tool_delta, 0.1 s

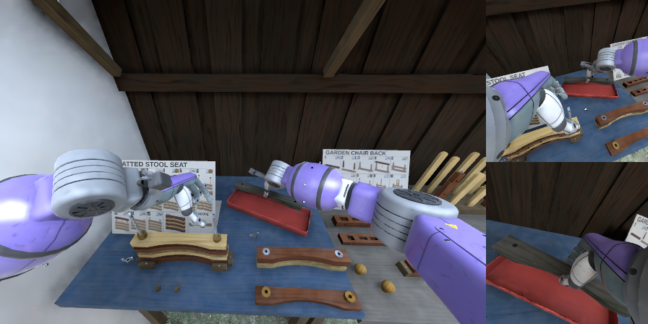R 105 493 518, -18 98 9, 43 -1 90, 12, tips 15 28 124, 15 65 125, 7 45 63, -10 43 55. L -90 305 262, 45 89 -1, -3 0 -100, 37, tips 15 -11 124, 15 -82 125, 6 -43 74, -10 -41 66. Base. Head 2 33. Camera 1449, 0 55 84, 100 0 0

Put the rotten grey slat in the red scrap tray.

R489499523500500501488t502522493i504478492m500500500r500500500 L500500500500500500501t500501500i500499500m500500500r500500500
